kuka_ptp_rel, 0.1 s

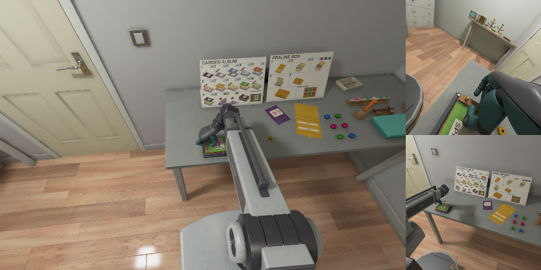R joints 3 74 58 34 -86 -95, 517 78 46, -18 -4 -98, 2 100 -4, 7, tips 17 29 104, 18 66 105, 7 36 87, -8 31 78, -18 32 70. Torso joints 675. Base. Camera 25 162 864, 57 -7 -82, -12 -99 0

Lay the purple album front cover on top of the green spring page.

PTP_REL {A1 0.93, A2 1.12, A3 -7.7, A4 -0.05, A5 1.28, A6 -0.77}
GRIP(17.2)
SET_thumb({thumb_x 0.1, thumb_y -3.4, thumb_z 1.0})
SET_index({index_x 0.0, index_y 3.4, index_z 0.0})
